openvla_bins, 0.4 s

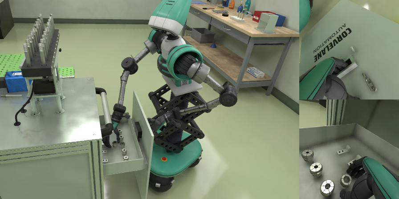R -224 276 1437, 16 94 31, -73 32 -61, 48, tips 15 15 125, 21 78 126, 4 78 126, -12 77 122, -28 80 110. L -33 160 1404, -92 -12 -38, 30 -84 -46, 77, tips 15 0 125, 21 -92 126, 4 -93 125, -12 -93 122, -27 -91 108. Camera 1041, 8 -84 -53

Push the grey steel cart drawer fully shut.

129 116 120 128 128 128 126 128 128 128 128 128 128 128 128 128 128 128 128 128 128 128 128 128 128 128 128 128 165 128 128 128 128 127 127 128 127 127 128 128 128 127 129 128
